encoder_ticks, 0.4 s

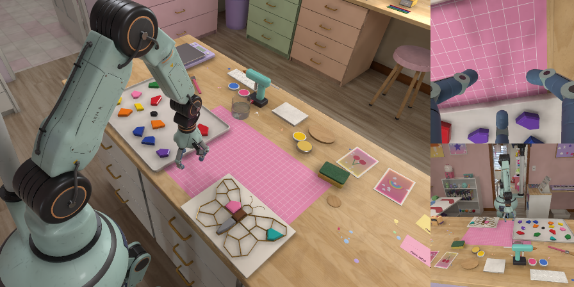R joints -11 29 119 -2 23 -126, 396 85 56, 1 1 -100, -76 66 0, 70, tips 0 -43 146, 37 22 146, -37 21 146. Torso joints 270. Base. Camera -38 -529 891, 47 52 -71, 75 -66 2
1923,2382,3404,2024,2309,612,70,0,-43,146,37,22,146,-37,21,146,270,0,0,2048

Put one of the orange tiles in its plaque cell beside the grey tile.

1924,2382,3404,2024,2309,611,71,0,-44,146,37,21,146,-38,22,146,270,0,58,2048
